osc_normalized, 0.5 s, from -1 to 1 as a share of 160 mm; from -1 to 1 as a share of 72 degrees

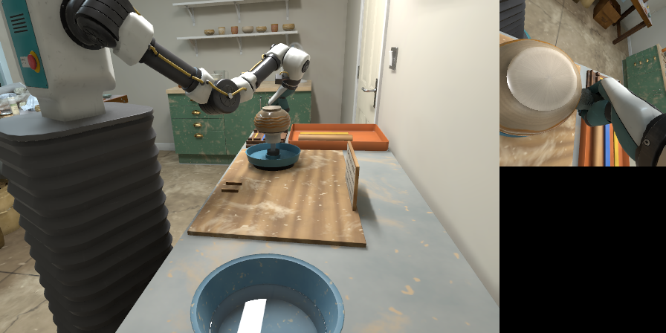R 570 -292 139, 15 -21 -97, 1 98 -21, 0, tips 15 47 120, 23 59 125, 4 57 125, -12 53 121, -27 55 109. Base. Camera -405 -890 412, 73 58 -36, 60 -80 -5

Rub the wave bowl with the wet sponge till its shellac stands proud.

[-0.066, -0.411, 0.156, -0.006, -0.096, -0.191, 1.00, 0.000, 0.000, 0.000, 0.000, 0.000, 0.000, 0.000, 0.000, 0.000, 0.000, 0.000, 0.000, 0.000, 0.000, 0.000, 0.000, 0.002, -0.001]
